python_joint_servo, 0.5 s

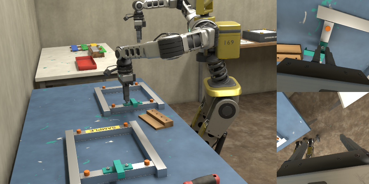R joints -26 116 29 98 113 -87 20, 403 -405 228, 0 0 -100, 0 -100 0, 110. L joints 92 61 -103 109 -93 79 -112, 414 273 64, 0 0 -100, 34 -94 0, 15. Torso joints 420. Base. Camera 221 1638 533, 10 -95 -31, -100 -9 -5
right.servo_j([-0.446, 2.025, 0.502, 1.718, 1.975, -1.524, 0.349])
right.gripper.move(0.110)
left.servo_j([1.612, 1.060, -1.795, 1.908, -1.615, 1.387, -1.948])
left.gripper.move(0.015)
torso.move(0.420)
base.move(0.000, 0.000, 0.000)

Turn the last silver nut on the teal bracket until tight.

right.servo_j([-0.447, 2.024, 0.503, 1.718, 1.974, -1.525, 0.350])
left.servo_j([1.607, 1.063, -1.767, 1.909, -1.609, 1.411, -0.825])
